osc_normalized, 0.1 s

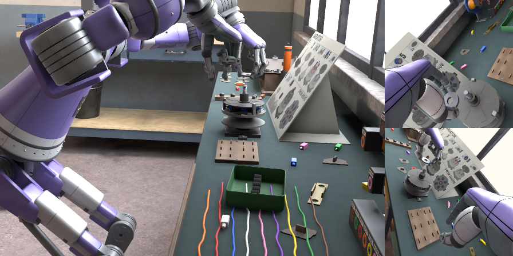R 432 -223 212, 0 0 -100, 77 64 0, 10, tips 15 29 125, 15 65 125, 7 43 74, -10 40 66. L 509 59 167, 0 0 -100, -86 50 0, 27, tips 15 -25 124, 24 -67 126, 6 -68 125, -10 -42 56. Base. Camera 448 -1292 400, -7 96 -29, 100 7 2

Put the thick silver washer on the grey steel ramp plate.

[0.000, 0.000, 0.000, 0.000, 0.000, 0.000, 0.79, 0.000, 0.000, 0.000, 0.000, 0.000, 0.000, 0.000, 0.000, 0.000, 0.000, 0.000, 0.000, -0.010, -0.042, -0.034, 0.000, 0.000, 0.000, 0.74, 0.000, 0.000, 0.000, 0.000, 0.000, 0.000, 0.000, 0.000, 0.000, 0.000, 0.000, 0.000, 0.000, 0.000, 0.000]
